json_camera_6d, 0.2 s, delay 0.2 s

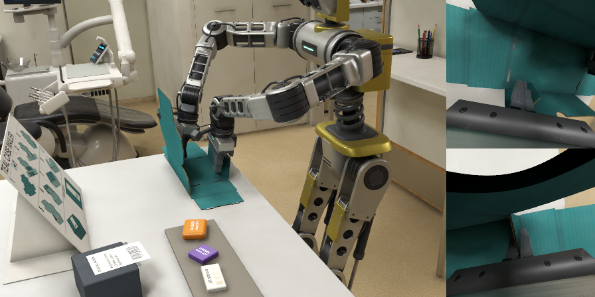R -142 27 1700, -19 94 27, -34 -32 88, 2. L -17 59 1546, -10 85 52, -31 -52 80, 0. Base. Camera 1502, -5 -93 -36
{"right": {"position": [-0.142, 0.027, 1.700], "rotation": [-0.919, -0.078, -0.387, -0.344, -0.324, 0.881], "gripper": 0.002}, "left": {"position": [-0.017, 0.059, 1.546], "rotation": [-0.946, 0.083, -0.314, -0.310, -0.519, 0.797], "gripper": 0.000}, "base": [0.000, 0.000, 0.000]}

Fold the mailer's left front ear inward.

{"right": {"position": [-0.135, 0.040, 1.707], "rotation": [-0.920, -0.057, -0.388, -0.351, -0.321, 0.880], "gripper": 0.000}, "left": {"position": [-0.016, 0.066, 1.530], "rotation": [-0.945, 0.082, -0.315, -0.310, -0.520, 0.795], "gripper": 0.000}, "base": [0.000, 0.000, 0.000]}
